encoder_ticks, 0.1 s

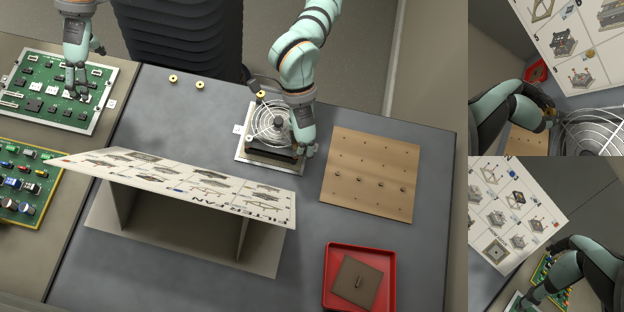R joints 122 25 -119 104 -126 59 -81, 462 16 245, 0 0 -100, 100 0 0, 81, tips 13 -10 103, 18 89 104, 3 90 105. L joints 7 32 2 107 39 -101 72, 441 414 97, 0 1 -100, -82 -57 -1, 12, tips 14 -27 104, 21 -50 105, 6 -53 105. Torso joints 375. Base. Camera 841 386 933, -38 -10 -92, -25 97 0
3432,2334,695,3233,617,2718,1130,81,13,-10,103,18,89,104,3,90,105,2129,2410,2068,3268,2494,903,2873,12,14,-27,104,21,-50,105,6,-53,105,375,0,0,2048

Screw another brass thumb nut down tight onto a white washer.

3431,2335,694,3234,616,2717,1130,81,13,-10,103,18,89,104,3,90,105,2089,2551,2052,3238,2701,1146,2504,0,13,-39,100,19,-43,102,5,-46,102,375,0,0,2048
